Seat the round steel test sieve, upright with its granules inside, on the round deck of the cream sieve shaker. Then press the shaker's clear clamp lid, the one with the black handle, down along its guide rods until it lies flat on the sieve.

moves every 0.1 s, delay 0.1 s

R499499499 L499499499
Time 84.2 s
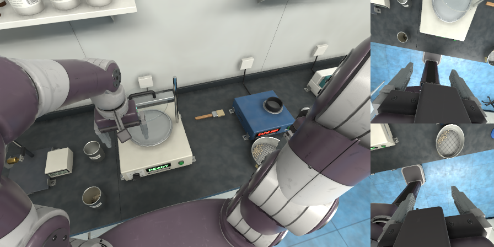C554 R582632323499600499596501527094e545534280 L459624324500600500596500528094e450534265

R501502501501500499500 L498499499
R503507504502500498495 L496500500500499500500
R507516509504501497500 L492500500500497500500
R513526516506502495495 L488500501500495500500
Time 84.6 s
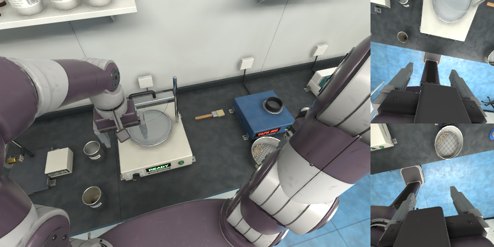C554 R584635325502600502596498527089e547534283 L457624325500600500596500529094e450534265

R516535520508502493500 L483499501500494500500
R518541523510503491494 L478499501500492500500
R517543522512503491500 L476500501500491500500
R516544520512503491495 L475500500500491500500
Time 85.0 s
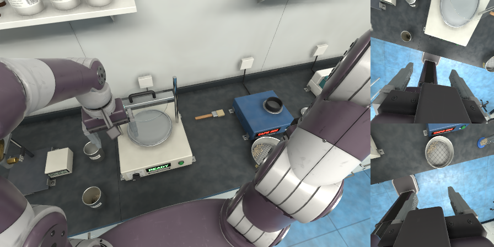C554 R591653335512598515596485522078e557539294 L449624325501600500592499540094e448534265

R515545518512503490500 L477500499500492501500
R513545517513503490494 L481499498500494501500
R512546515513503490500 L486499498500496501500
R510547514513502491495 L491499498500497500500
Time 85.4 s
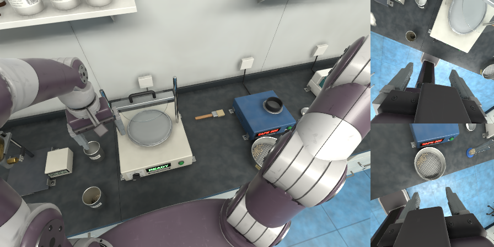C554 R597674342526592530594469514067e570553309 L441624325500600500587500548094e446534265

R507546511514501494500 L495500499500498500500
R503545509516498499497 L498500499
R500540507516495504500
R497533504514493508497
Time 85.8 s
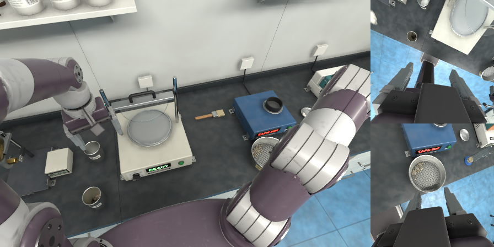C554 R599693347527583549593465509059e584575317 L440624325500600500587500550094e446534264

R495527502513492511500
R494524501512491512497
R494522501511490512500
R493522500511490513497
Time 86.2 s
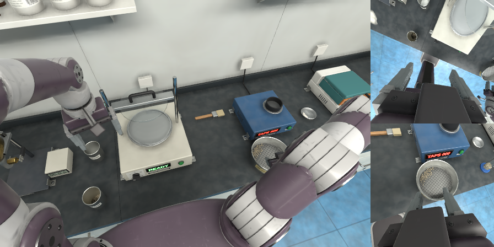C554 R597705348506576564596479516053e597591312 L440624325500600500587500550094e445534265

R493522499511491513500
R493522498511491512500
R492521497510490512500
R492519496509491511497
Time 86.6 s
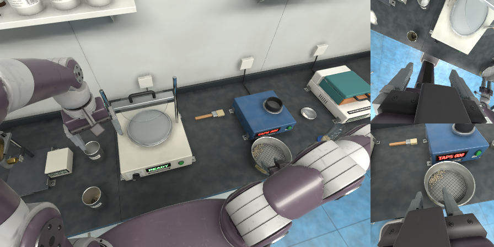C554 R594715348483565574596494527050e606607305 L440624325500600500587500550094e445534265

R494515496507493508500
R496510497505496505500
R497505498502498503500
hold
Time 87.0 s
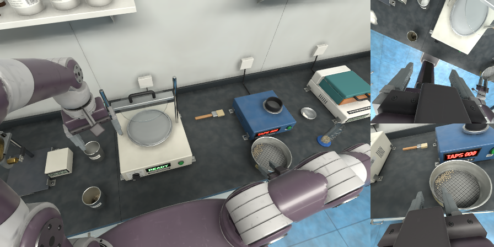C554 R592720347472557577594500534047e609617301 L440624325500600500587500550094e445534265

R499499499500500500500
hold
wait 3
R499498499 L498499498
hold
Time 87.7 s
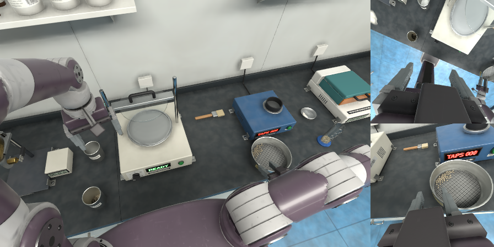C554 R592720347472557577594500534047e609617301 L440624325500600500587500550094e445534265

hold
R499499499
hold
R498500500
R497504505
R494510511500500500497
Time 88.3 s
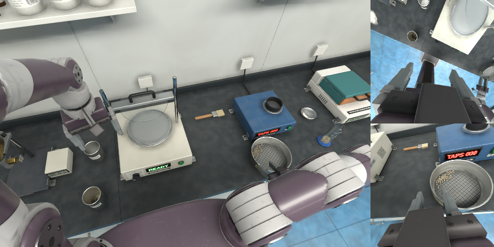C554 R592720347472557577594500534047e608617302 L440624325500600500587500550094e445534265

R490518521
R487524529500500500493
R486525532
R488521530500500499497
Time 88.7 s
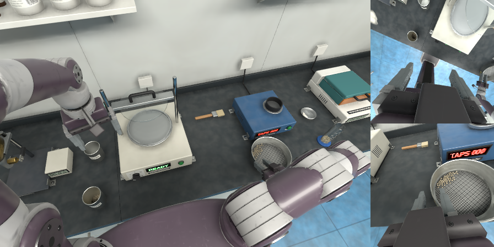C554 R588729357471557577594501535037e602627312 L440624325500600500587500550094e445534265

R492515522
R495509513
R497504505
hold
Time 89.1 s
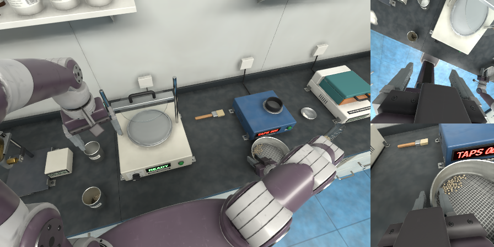C554 R585735366471557577594500535034e598632317 L440624325500600500587500550094e446534264

hold
R499498499500500500466
hold
hold
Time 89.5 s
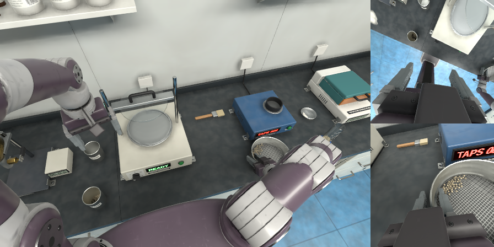C554 R584735366472557577594500535011e598632317 L440624325500600500587500550094e445534265

hold
hold
hold
hold
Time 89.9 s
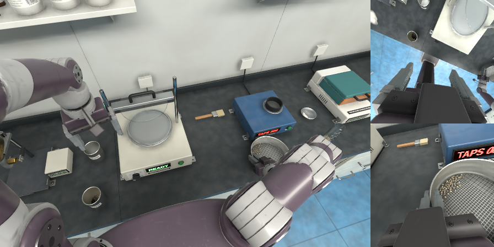C554 R584735366471558576594501535011e598632317 L440624325500600500587500550094e445534264

R500494499501501499500
R500487498
R498476496501499499500
R494467493501497499500
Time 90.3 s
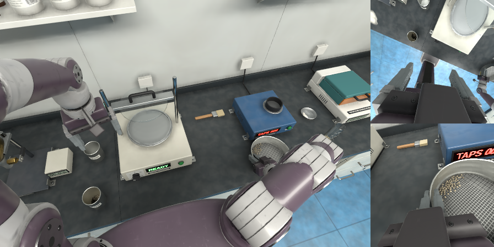C554 R584732365472558577594501534011e598627317 L440624324500600500587500550094e445534264

R489459491501495499500
R483455488502494499500
R477456487502492499500
R470460488501491500500
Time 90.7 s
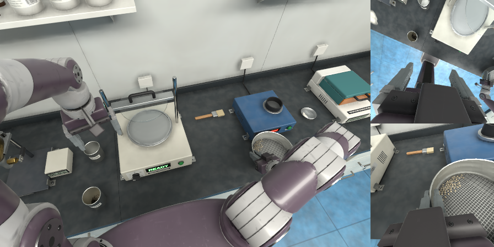C554 R579715361468557575592499540011e599610317 L440624325500600500587500550094e445534264

R461469490501492500500
R454477491501492499500
R450483492501492500500
R450486492501492500500
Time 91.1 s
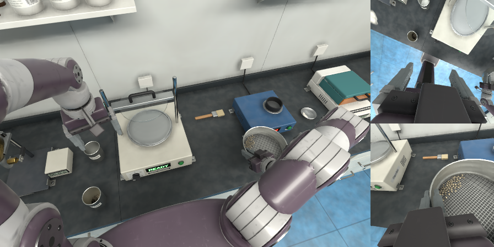C554 R562704357460558571587499550011e592601322 L440624325500600500587500550094e445534264

R450488492501492499500
R450488492501493499500
R453489493501493500500
R459490493501494500500
